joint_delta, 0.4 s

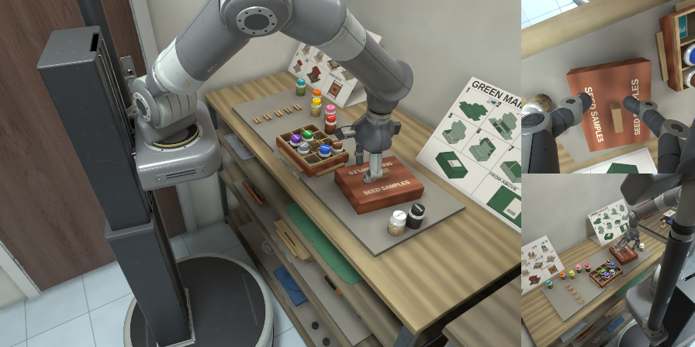R joints 61 44 54 111 -54 56 -81, 544 -126 980, 2 11 -99, 17 98 11, 43, tips 0 -35 175, 30 125 157, 0 31 178, -30 125 157. Torso joints 836. Base. Camera 81 -791 1633, 19 73 -65, 96 -27 -3

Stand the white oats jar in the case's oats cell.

R520516435411533508609499t500500500i500500500m500500500r500499500 B500500500
